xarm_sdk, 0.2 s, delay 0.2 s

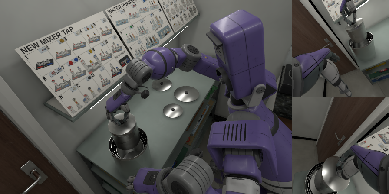R 511 228 339, 0 0 -100, 79 61 0, 11, tips 14 33 124, 23 58 125, 6 59 126, -11 43 56. L 304 408 301, 0 0 -100, -100 0 0, 96, tips 15 12 123, 21 -106 124, 4 -106 125, -13 -107 122. Base. Camera 180 579 847, 38 -65 -65, -90 -41 -11
right.set_servo_cartesian([511.4, 228.2, 339.5, -179.9, 0.1, 127.5])
right.set_gripper_position(99)
right.move_thumb(14.0, 32.7, 124.3)
right.move_index(23.3, 58.3, 125.2)
right.move_middle(5.6, 59.5, 125.7)
right.move_ring(-10.7, 42.7, 55.6)
left.set_servo_cartesian([304.4, 408.4, 301.0, 180.0, 0.0, -90.0])
left.set_gripper_position(850)
left.move_thumb(15.0, 12.0, 123.1)
left.move_index(21.1, -105.7, 124.2)
left.move_middle(4.0, -106.2, 125.3)
left.move_ring(-12.6, -106.9, 121.5)
base.move(0.0, 0.0, 0.0)

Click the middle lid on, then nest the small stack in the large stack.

right.set_servo_cartesian([511.3, 227.4, 340.7, -180.0, 0.1, 127.5])
right.set_gripper_position(0)
right.move_thumb(15.0, 50.9, 118.2)
right.move_index(21.7, 49.4, 122.0)
right.move_middle(5.8, 49.6, 121.2)
right.move_ring(-10.8, 42.8, 55.5)
left.set_servo_cartesian([304.1, 408.4, 301.4, 180.0, -0.1, -90.0])
base.move(0.1, -0.2, 0.0)
